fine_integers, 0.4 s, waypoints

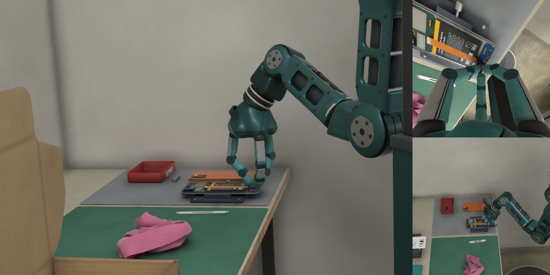R 390 99 40, 0 0 -100, -65 -76 0, 8, tips 0 -13 152, 11 6 152, -10 6 152. Base. Camera -823 703 395, 91 -38 -19, -39 -92 -6
39025,9865,3973,29461,-10891,8,813,0,-1285,15200,1054,609,15222,-1045,603,15219,0,0,0

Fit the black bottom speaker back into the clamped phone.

39023,9891,3519,29413,-11019,-1,0,0,-585,14900,154,108,14722,-145,103,14719,16,0,0
